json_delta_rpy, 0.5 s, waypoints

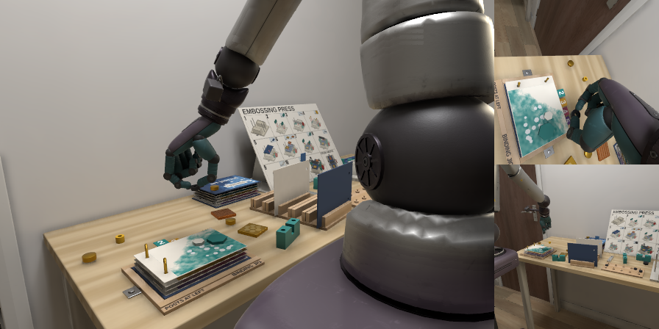R 456 -24 132, -10 -9 -99, 77 63 -13, 4, tips 18 32 107, 18 59 108, 6 44 68, -10 41 61, -21 40 55. Base. Camera -23 296 298, 71 -67 -21, -69 -72 -3

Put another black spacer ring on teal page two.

{"arm": {"position": {"x": 7.4, "y": 99.8, "z": -48.5}, "rotation": {"roll": 5.1, "pitch": -5.4, "yaw": 26.1}, "grip": 0.01, "thumb": {"thumb_x": -0.1, "thumb_y": 1.8, "thumb_z": -1.3}, "index": {"index_x": 0.4, "index_y": -3.5, "index_z": -1.6}, "middle": {"middle_x": -0.1, "middle_y": 0.0, "middle_z": 0.2}, "ring": {"ring_x": -0.1, "ring_y": -0.4, "ring_z": 0.7}, "little": {"little_x": 0.3, "little_y": -0.5, "little_z": 0.2}}, "base": {"forward": -0.1, "left": -0.2, "turn_left": 0.0}}
